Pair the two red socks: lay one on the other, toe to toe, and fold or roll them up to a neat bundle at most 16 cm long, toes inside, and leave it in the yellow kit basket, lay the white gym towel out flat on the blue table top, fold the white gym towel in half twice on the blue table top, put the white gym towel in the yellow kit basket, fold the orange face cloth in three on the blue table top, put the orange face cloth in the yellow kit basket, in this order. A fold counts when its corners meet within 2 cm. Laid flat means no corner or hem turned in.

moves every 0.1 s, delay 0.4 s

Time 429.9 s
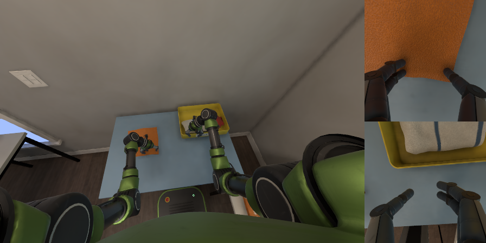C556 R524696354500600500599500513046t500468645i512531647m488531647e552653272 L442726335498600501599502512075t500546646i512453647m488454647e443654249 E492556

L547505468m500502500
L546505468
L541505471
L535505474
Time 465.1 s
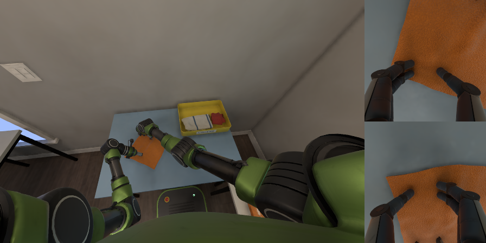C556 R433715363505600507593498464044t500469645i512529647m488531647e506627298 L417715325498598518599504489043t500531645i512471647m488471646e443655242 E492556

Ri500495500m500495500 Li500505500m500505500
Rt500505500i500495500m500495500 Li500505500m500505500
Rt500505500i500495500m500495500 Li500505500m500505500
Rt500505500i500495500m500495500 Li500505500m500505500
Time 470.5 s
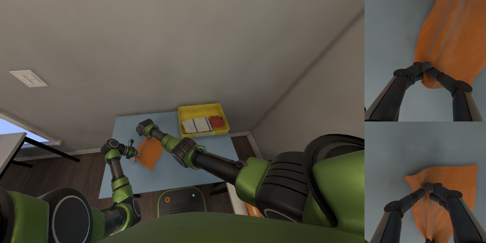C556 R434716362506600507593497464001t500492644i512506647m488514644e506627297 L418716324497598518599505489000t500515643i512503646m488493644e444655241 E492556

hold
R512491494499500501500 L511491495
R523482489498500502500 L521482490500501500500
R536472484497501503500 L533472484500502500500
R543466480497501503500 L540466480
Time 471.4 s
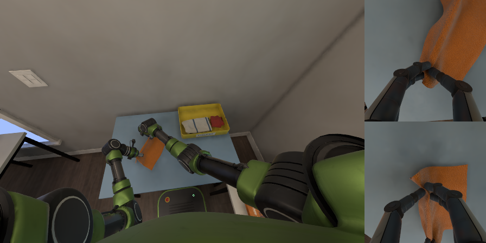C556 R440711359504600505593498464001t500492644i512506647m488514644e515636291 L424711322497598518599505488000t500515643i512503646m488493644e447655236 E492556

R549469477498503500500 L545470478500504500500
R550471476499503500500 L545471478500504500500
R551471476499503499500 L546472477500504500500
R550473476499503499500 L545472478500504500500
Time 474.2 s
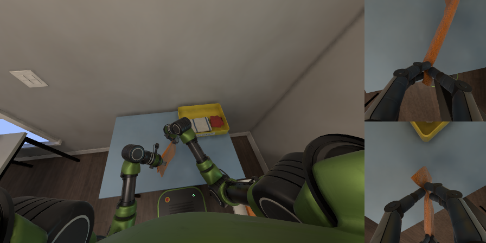C556 R486681338500600500590500456001t500492644i512506647m488514644e548654263 L466681302498598517597506477000t500515643i512503646m488493643e444652214 E492556

hold
hold
hold
hold
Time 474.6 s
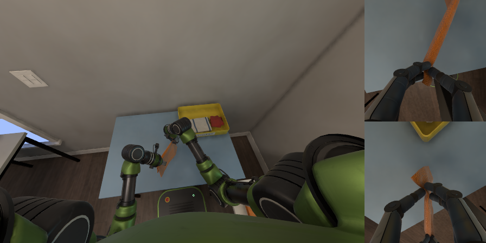C556 R486681338500600500590500456001t500492644i512506647m488514644e548654263 L466681302498598517597506477000t500515643i512503646m488493643e444652214 E492556

hold
hold
hold
hold
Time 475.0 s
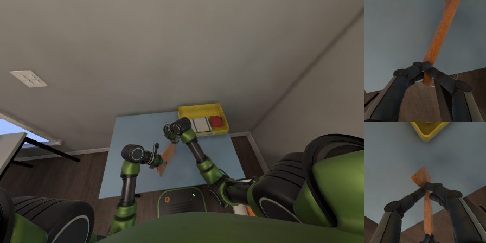C556 R486681338500600500590500456001t500492644i512506647m488514644e548654263 L466681302498598517597506477000t500515643i512503646m488493643e444652214 E492556

R491507504 L492507503
R482514508 L483515508
R474521512 L474522513
R470524514 L470525515500500501500
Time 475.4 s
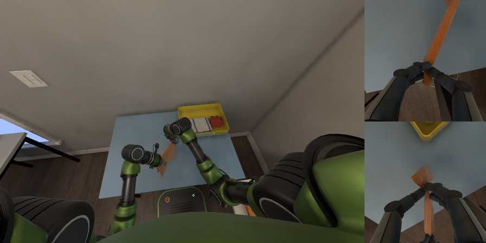C556 R486681338500600500590500456001t500492644i512506647m488514644e548654263 L466681302498598517597506477000t500515643i512503646m488493643e444652214 E492556

R467526516500500500500 L467526516
R465526517 L466527517
R464525518 L465526518
R464525518 L464526518
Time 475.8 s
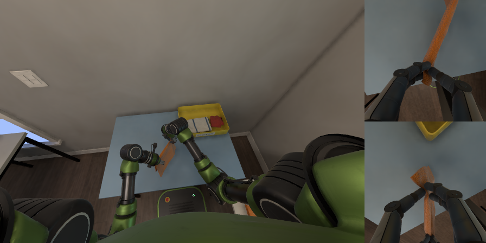C556 R481685340500600500590500456001t500492644i512506647m488514644e545654266 L461685304499598517597506477000t500515643i512503646m488493643e446652216 E492556

R463525519 L463525519m500502500
R465525518 L465525518
R475523513 L475523512t500494498
R488521506 L488521505499500501500m500502499
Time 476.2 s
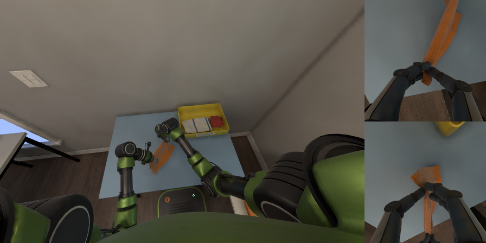C556 R468696347501600499590499456001t500492644i512506647m488514644e537650274 L448695311498598517597506477000t500515643i512503646m488493643e449654223 E492556

R504519497 L504519497495500500500
R516517490 L516517492491500499500
R524516487 L523516489488500499500
R524515487 L523515488487500499500
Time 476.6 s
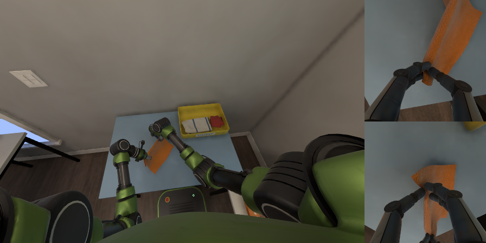C556 R458703352501600499590499456001t500492644i512506647m488514644e530647280 L438703316498599517597506477000t500514643i512503646m488493644e449654229 E492556

R518511491 L516510491490500499500
hold
L503501498
L501500499
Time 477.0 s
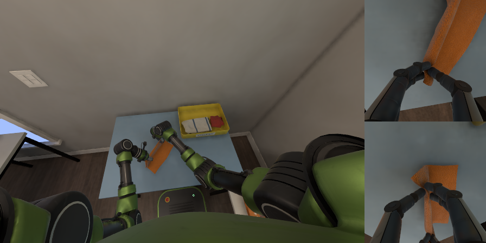C556 R460710351500600500590500456001t500492644i512506647m488514644e533649278 L441710315499600509597503477000t500514643i512503646m488494644e448655231 E492556

hold
hold
R508503494500501500500 L507504496500502500500
R515508490500503500500 L512508492500504500500
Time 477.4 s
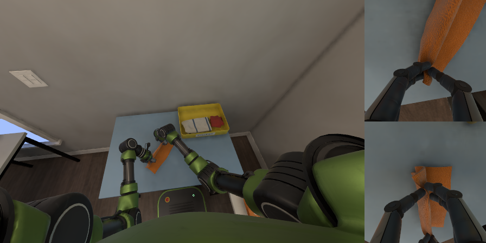C556 R464713349500600500590500456001t500492644i512506647m488514644e536650275 L445713313499600500597500476000t500514643i512503646m488494644e447655232 E492556

R521512486500504500500 L517512489500506500500
R523512486501504500500 L519513488500507500500
R522513486501504500500 L518513489500507499500t500494498
R520514488500504500500 L516514489500506499500
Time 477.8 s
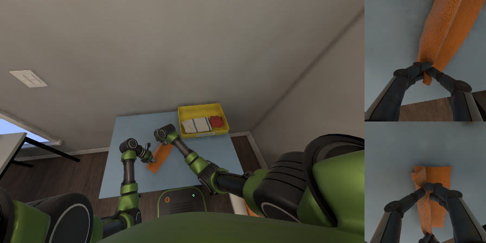C556 R466713348500600500589500455001t500492644i512506647m488514644e536650274 L446713312500600500597500475000t500514643i512503646m488494644e447655232 E492556

R516516491 L513516492
R511516494 L510516494501502500500
R507512496 L505511497
hold
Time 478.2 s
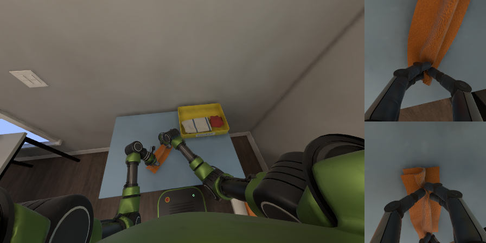C556 R474719343500600500587500450001t500492644i512506647m488514644e543653267 L452719308500600500594500467000t500514643i512503646m488494644e447654229 E492556

L501501498500500500500
hold
hold
hold
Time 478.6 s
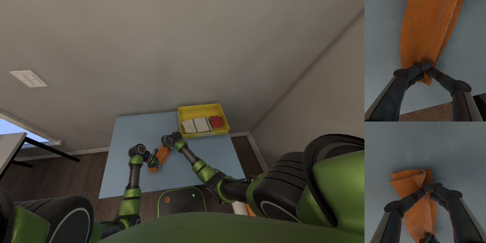C556 R477723341500600500586500449001t500492644i512506647m488514644e545653265 L455723307500600500594500465000t500514643i512503646m488494644e447654228 E492556

R501500501 L502501501
R503501502 L503501502
L503501502
hold
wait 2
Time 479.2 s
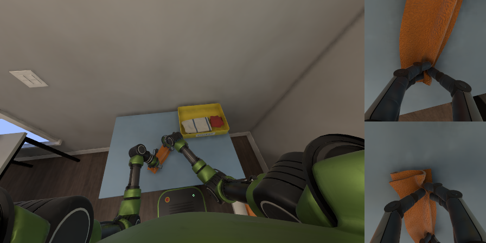C556 R477723342500600500586500449001t500492644i512506647m488514644e545653265 L455723307500600500594500465000t500514643i512503646m488494644e447654228 E492556

R502500498t500508496i500491496m500499500 L501500499t500496498i500504497m500499500
R503499498t500497499i500503498m500505501 L503499498t500504500i500490500m500491501
R504499497t500484501i500517499m500511502 L504499497t500512502i500480501m500482503
R504498497t500479502i500521500m500513502 L504498497t500515503i500475501m500480503
R504499497t500481502i500520501 L504499497t500513502i500476501m500484502
R504498497t500490501i500511501 L504499497t500506501m500488501
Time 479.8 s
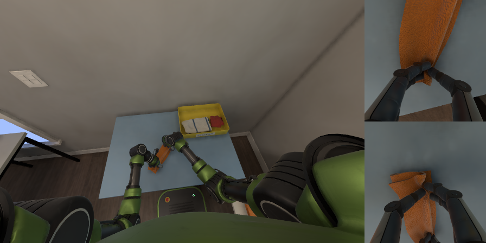C556 R477723342500600500586500449001t500492644i512507647m488515644e545653265 L456724307500600500594500465000t500514643i512502645m488493644e446654228 E492556

R504499497i500504500 L504499497m500492500
R504499497 L504498497i500495500m500494500
R504499497 L504498497i500497501
R504498497 L504499497m500499500
